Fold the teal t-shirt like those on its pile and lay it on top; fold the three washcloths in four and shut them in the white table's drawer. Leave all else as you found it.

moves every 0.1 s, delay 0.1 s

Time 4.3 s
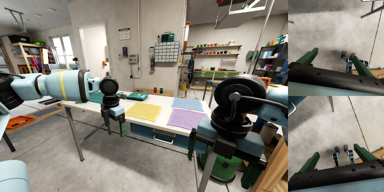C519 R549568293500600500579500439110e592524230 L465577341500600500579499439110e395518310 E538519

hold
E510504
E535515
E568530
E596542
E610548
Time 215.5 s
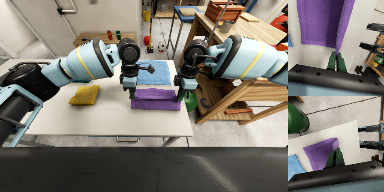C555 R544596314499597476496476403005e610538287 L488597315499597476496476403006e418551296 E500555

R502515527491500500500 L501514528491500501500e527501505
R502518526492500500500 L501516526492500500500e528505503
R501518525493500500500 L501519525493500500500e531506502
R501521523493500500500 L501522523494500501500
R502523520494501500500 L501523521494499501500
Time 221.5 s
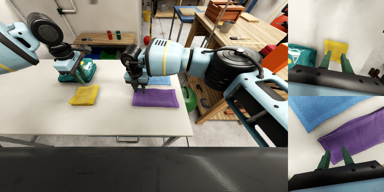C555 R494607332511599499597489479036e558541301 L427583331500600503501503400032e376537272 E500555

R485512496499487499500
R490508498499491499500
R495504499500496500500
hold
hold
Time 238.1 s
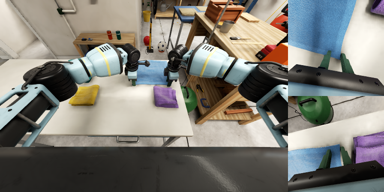C555 R540617357500600507501507400030e590550296 L485618357500600507501507400032e431553298 E500555

L500502500
hold
hold
R500502501500500500496 L500502501501500500494
R500502502501500500490 L500502502501500500490
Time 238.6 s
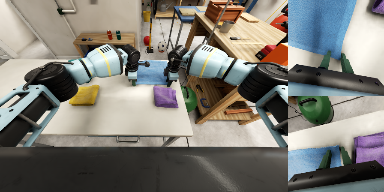C555 R540617358500600508501508400029e590550296 L485618357500600508501508400029e431553298 E500555

R500502502501500500500 L500502502502500500500
R501502502501500500495 L500501503502500500493
R501502503502500500500 L499502503502500500500
R500502502503500500495 L499502503503500500495
R500502502503500500500 L500501503504500500500
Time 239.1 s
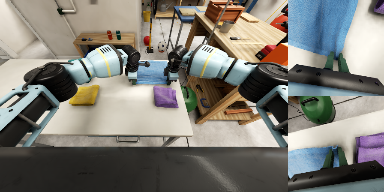C555 R540617359500599512501512401011e591550296 L485618358500599511501511401010e431554298 E500555

R500502502504500500497 L500501503505500500497e494497500
R501502503506500500500 L499501503507500500500
R501502502507500500500 L499501503507500500500
R501502501505500500500 L499501502505500500500
R501503501502500500500
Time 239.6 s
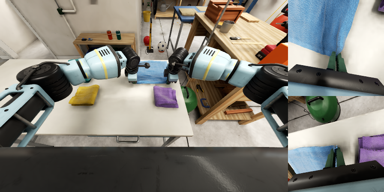C555 R540617360500598522501522402006e594550295 L485618360500598522501522402005e427553298 E500555

hold
hold
hold
R501496500 L500494500
R501488499 L500486499
R500477498 L500477498
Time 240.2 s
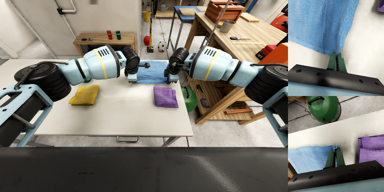C555 R540615360500597522501522403006e595550294 L485616359500597523501523403005e426552298 E500555

R500470497 L500470497499500500500
R500467499499500500500 L499467498
R499468499e500481501 L499468498499500500500e497481501
R498468499 L498468499
R497468499499500500500 L497468499499500500500
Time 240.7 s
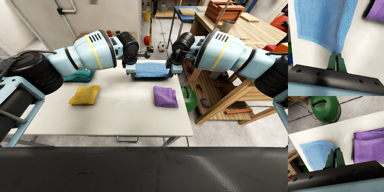C555 R540599359499598522501522402006e597542294 L485600358500598522501522402005e424545298 E500555

R496469498 L496469498
R495468499 L495468498
R493469498 L493469497
R490470497 L490470497
R486471497 L487471497e489483497
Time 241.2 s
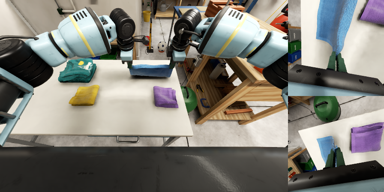C555 R537582358499598521501521402006e595534295 L482583357500598521501521402005e421536298 E500555

R483473497 L483474496
R478482495 L477482495
R473489495 L472489495
R470496496 L469496495
R468498496 L468499496
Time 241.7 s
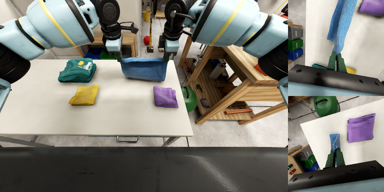C555 R525571355499598521501521402006e587528297 L470572355500598521501521402005e412530295 E500555

R468500496 L468501496
R468500496 L468500495e474500488
R468500495e474496503 L468500494e474499487
R469500493 L469501493e475501486
R473502487 L473502488e476501485
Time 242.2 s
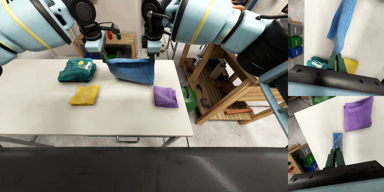C555 R507571352499598521501521402006e574526299 L452572352500598521501521402005e397531289 E500555

R479507481 L479506481
R486510477501500500500 L486509477
R492516474 L492516474500500500500
R495516473 L495517474501500500500
R496517473501500500500 L496517473
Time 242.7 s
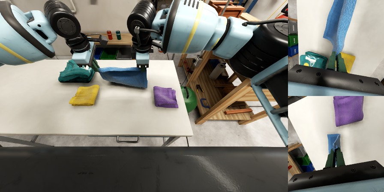C555 R499577341500598522501522402006e570528300 L444578340500598522501522402005e385534281 E500555

R498517473 L497517473
R499517473 L499518473500500500500
R500517473 L500518473
R502517473 L501517473
R503517473 L503517473e493504492
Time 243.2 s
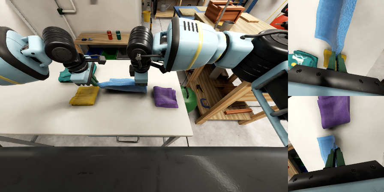C555 R498586326500597523501523403006e574532300 L443587325500597523501523403005e377539273 E500555

R504518473 L504518473e494504493
R505517473 L504517474
R504516473 L504517473
R502516472 L502516472
R501515471499500500500 L501515471499500500500
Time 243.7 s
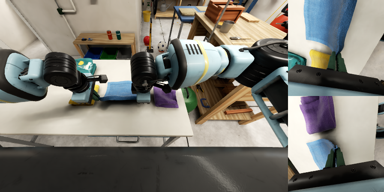C555 R500595311500597523501523403006e577536300 L445596310500597522501522403005e373542269 E500555

R501514470497500500500 L501514471498500500500
R501513471496500500500 L501513471497500501500
R501510476497500500500 L500510476497500501500
R500507482497500500500e496503500 L500507483497500500500
R500503491e497499500 L500503491
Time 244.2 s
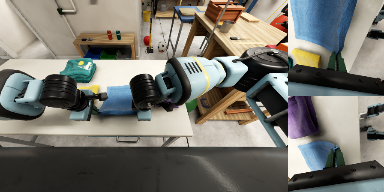C555 R501602296499598518501518402006e577541300 L445603296499598519501519402005e371546265 E500555

L500501497
R500500500
hold
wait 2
R500500497 L500500497
R500500493499500500500 L500500493499500500500
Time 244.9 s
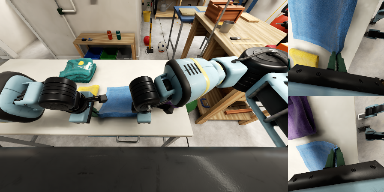C555 R500602295499599517501517401006e576541300 L445603294500598517501517402005e370546264 E500555

R500500488 L500500488498500500500
R500500486498500500500 L500500486498500500500
R500500488 L500500488498500500500e497497498
R501500492498500499500 L500500492498500500500
R501498501495500499500 L500499500496500500500
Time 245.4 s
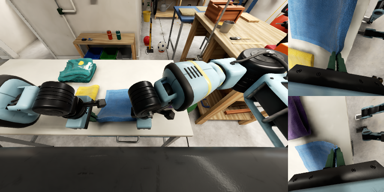C555 R501602288500599514501514401006e575542300 L445603288500599514501514401005e370546263 E500555

R500497512493500500495 L500497508493500500500
R501495521490500500500 L501494516489500500500
R501493527487500500500 L502492521487500500500
R501491529486500500500 L501490525487500500500
R501489529487500500500 L500489527487500500500
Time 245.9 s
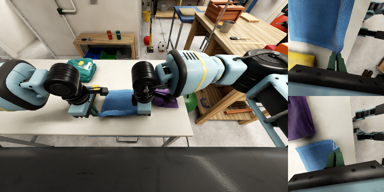C555 R501599298500600496501496400004e578542300 L446600295500600497501497400005e373544268 E500555

R501490528488500500500 L500490528488500500500
R501493529489500500500 L501492529489500500500
R501499529489500500500 L501498530490500500500e520498519
R501505530490500500500 L500505531490500500500e521500519
R501510529491500500500 L500510530490500500500
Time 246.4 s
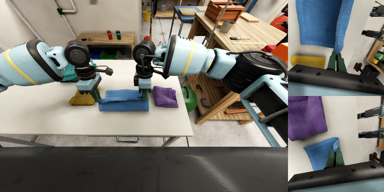C555 R501596314500597474501474403004e574543300 L446597311500597475501475403005e382543278 E500555

R501514528491500500500 L500514528491500500500
R500516527492500499500 L500516527492500500500
R500519526492500499500 L500519525493499501500
R500521523493501500500 L500521522494499501500
R500522520494501500500 L500522520494500500500
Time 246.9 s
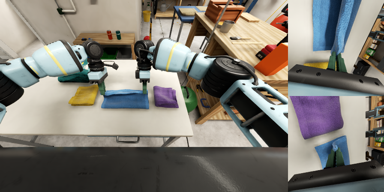C555 R501604329500591458501458409004e560548300 L446606326500591459501459409005e396547288 E500555

R501519516496500500500 L500520516496500500500
R501516511497500499500 L499516511498500500500
R501509506 L499509506499500500500
hold
hold
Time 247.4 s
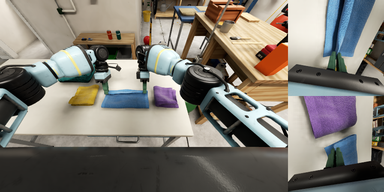C555 R501612335500588453501453412004e543552297 L446614332501588453501453412005e406552292 E500555

hold
R500499500501500500512 L500498500501500500511
R500498500502500500516 L500497501502500500515
R500498501504500500500 L500498501504500500500
R500500502506500500500 L500500502506500500500
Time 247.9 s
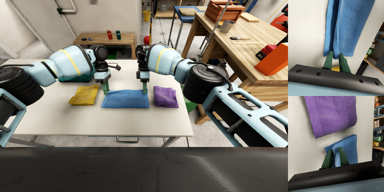C555 R501612335501589455501455411020e545552297 L446613332501589455501455411020e405552292 E500555

R500501504507500500500 L500501504507500500500e493494498
R500501506507500501500 L500501506508500500500
R500501510510500501500 L500502510510500500500
R500503513513500500500 L500502514513500500500
R500502516514500500500 L500501516514500500500
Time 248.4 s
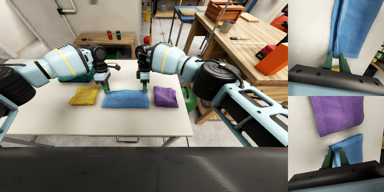C555 R501613339500596470501470404020e553551299 L446614336500596470501470404020e401550290 E500555

R499500516514500500500 L499500516514500500500
R500496513514500500500 L500496512514500500500
R500490508513500500500 L500490507513500500500
R500485503510500500500 L500485504510500500500
R500482501506500500500 L500482501506500500500
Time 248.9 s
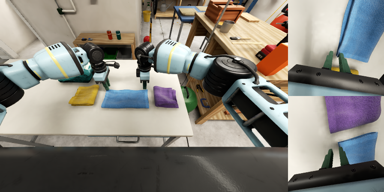C555 R501610345500600495501495400020e561547300 L446611342500600496501496400020e395548287 E500555

R500484501503500500500 L500484500503500500500
R501488501 L500488500
R500494500
L500498500
hold
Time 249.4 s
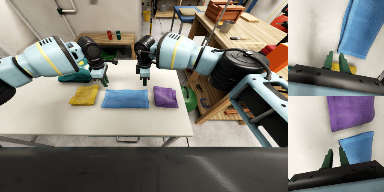C555 R501604345500600500501500400020e564543301 L446605343500600500501500400020e393545286 E500555

hold
R508497498501500500500 L502499499500496500500
R517494496501500500503 L505498497500492500503
R527491494502500500500 L509496495500488500500e502495502
R533490491503500500500 L512496494500485500500
R536489490503500500500e542489493 L514496493500483500500
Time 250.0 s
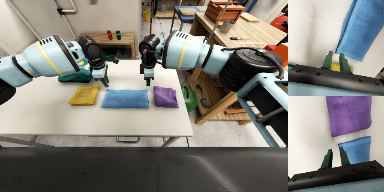C555 R508601344500600502501502400023e572541300 L448604341500600500512500401023e393544286 E500555

R535489490502500500503 L514496492500483500503
R534490490502500500500 L515497493500483500500
R533491490502500500500 L516498494500483500500
R532491489503500500500 L517498493500483500500
R531492489503500500503 L517498493500483500503
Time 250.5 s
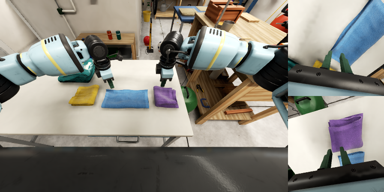C555 R527596338500600507501507400026e594537295 L456602338500600500543500410026e396543288 E500555

R530493489503500500500 L518498494500483500500
R529494489503500500500 L519499494500483500500
R528495489502500500500 L520500494500483500500
R526496489502500500504 L521500493500483500503
R524496490503500500500 L522500494500483501500e516498507
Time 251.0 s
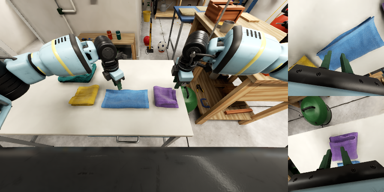C555 R544592332499599514501514401029e611535287 L466601334500600500570500429029e402544291 E500555

R521496490503500500500 L524500494500483502500e519497508
R520497491502500499500 L526500494500483502500e521499508
R519498491502500499503 L526501494500484502500e523501508
R517498491502500500500 L526501495501484503500e525500508
R517498490502500500500 L527502494501483503503e528500508
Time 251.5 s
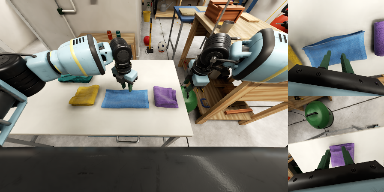C555 R555590327500598519501519402036e622535278 L480601331497600500589503454032e412544296 E500555

R518497490503500500500 L529502494501483503500
R518497490503500500503 L529502494501483503504
R519498488503500500500 L529503494502484503500
R521498486504500500500 L528505495502484503500
R526498481505500500500 L524510495502486503500
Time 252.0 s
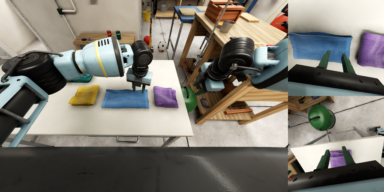C555 R566589321500597524501524403039e631535267 L495602328490600500598509485037e428545299 E500555

R528497478507500500500 L519516496501490503500
R521498483506500500500 L510520498501495502500
R511499490503500500500 L503521500
R503500496501500500500 L499514501
L499505501500500499500
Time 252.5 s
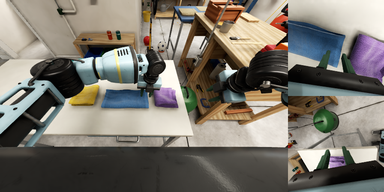C555 R577588313500594534501534406039e641536251 L504611326486599500599514501037e439550299 E500555

R500500500
hold
L500501500
L500509500e502501500
L500517500
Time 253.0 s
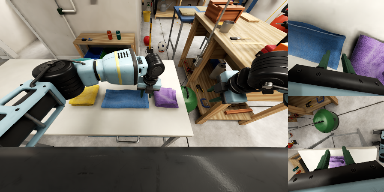C555 R577588312500594534501534406039e641537250 L504613326487599500599513501037e438550299 E500555

L500515500
L500509500
hold
hold
hold
L499503500500500501494
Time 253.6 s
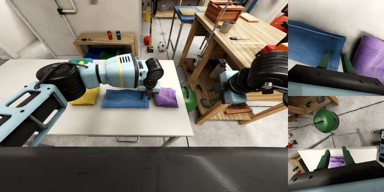C555 R577588312500594534501534406039e641537250 L504618326487599500599513501037e439552299 E500555

L498503500500500502490
L497502500499500503500
L497502500499500503493
L497502500500500504500
L497502500500500504495
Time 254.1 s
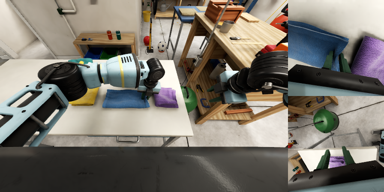C555 R577588312500594534501534406039e641537250 L503618326483598500598517501020e440552299 E500555

L497502500500500505500
L497502500500500506495
L497502500500500508500
L497502500500500509496
L497502500500500508500
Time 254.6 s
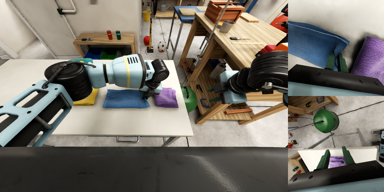C555 R577588312500594534501534406039e641537250 L502618326471596500596529501008e445551299 E500555

L497502500500500506500
hold
hold
hold
L497503500
hold
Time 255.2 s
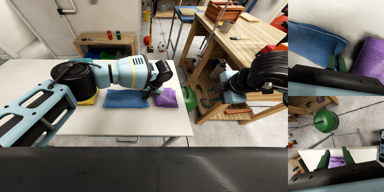C555 R577588312500594534501534406039e641537250 L502618326466594500594534501008e450551298 E500555

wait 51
L495497500500500498500
L492490500500500495500
L490480500500500491500
L487475499500500488500e461487503
L484474499500500487500e457487501
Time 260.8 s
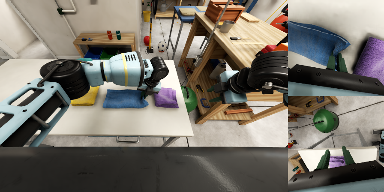C555 R577588312500594534501534406039e641537250 L499613326473596500596527501008e442549299 E500555

Re500497500 L482476499499500487500e457491498
L478479500499500487500
L476482500500500487500
L474486500500500487500
L473488499500500487500
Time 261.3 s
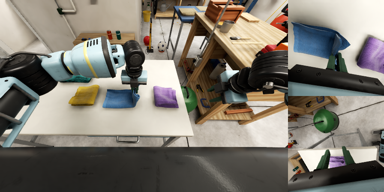C555 R577588312500594534501534406039e641535250 L488600326498600500600502501007e417545297 E500555

L472492499500500487500
L472496500500500487500
L472501500499500486500
L472505500499500486500
L472510500500500486500e465510472
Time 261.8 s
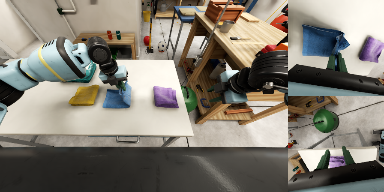C555 R577588312499594534501534406039e641535250 L474596326520598501598480501007e393549286 E500555

L474513500500500486500
L475515499500500487500
L476518500500500488500
L478520500500500489500
L480521500500500490500
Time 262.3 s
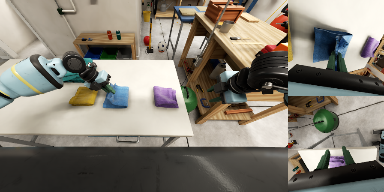C555 R577588312500594534501534406039e641536250 L458604326546589501589453501007e377555271 E500555

L485519500500500492500
L490514500500500495500
L495508500
L499503500500500499500
hold
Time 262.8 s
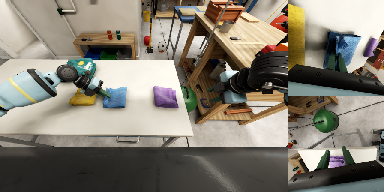C555 R577588312500594534501534406039e641536250 L451613326557582501582443501007e373560264 E500555

hold
L499498500500500500511
L498496500500500500515
L497496500500500501500
L496498500500500502500
